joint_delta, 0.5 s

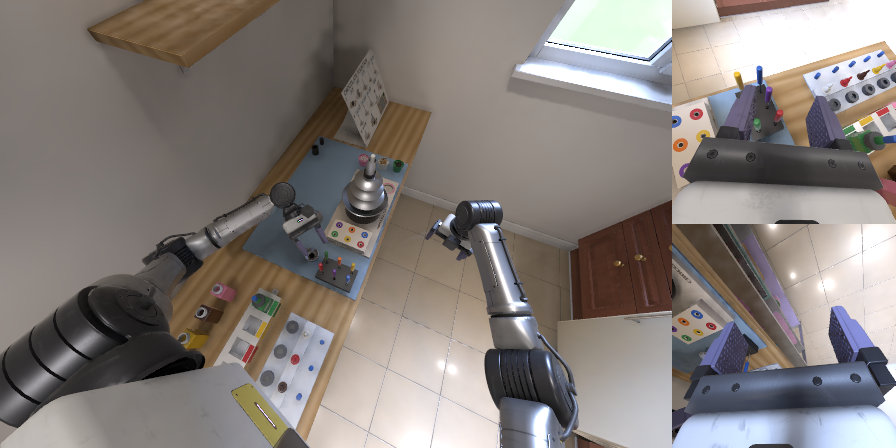R joints 58 5 -58 57 49 -93 41, 628 -45 1030, 0 0 -100, 0 -100 0, 94. L joints 3 41 -10 103 105 -90 96, 364 255 1038, -22 -87 -45, -97 24 0, 58. Torso joints 612. Base. Camera 209 41 1662, 36 30 -88, 64 -77 0

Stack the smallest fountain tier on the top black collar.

L488468554338470604446500
